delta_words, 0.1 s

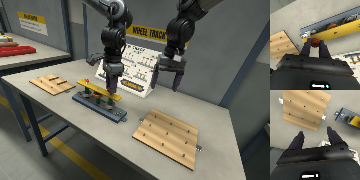R 150 217 441, 0 100 0, -100 0 -2, 80. L -67 275 472, 0 100 0, -52 0 86, 30. Base. Camera 1255, 7 49 87, 99 -14 0

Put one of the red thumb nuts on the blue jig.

R right 0 L down 8 close 30 B500500500
